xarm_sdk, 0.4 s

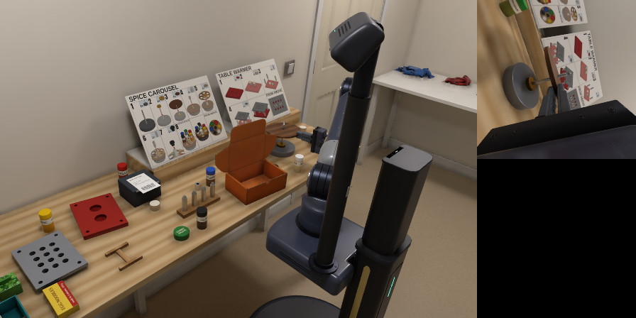R 443 -378 115, 98 17 -3, 3 0 100, 8. Base. Camera -453 969 902, 59 -63 -50, -71 -70 5
arm.set_servo_cartesian([442.7, -378.1, 114.5, 91.9, -0.5, 99.8])
arm.set_gripper_position(59)
base.move(0.0, 0.0, 0.0)

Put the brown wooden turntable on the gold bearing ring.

arm.set_servo_cartesian([442.5, -377.6, 67.8, 95.7, -0.5, 100.0])
arm.set_gripper_position(0)
base.move(0.0, 0.1, 0.0)
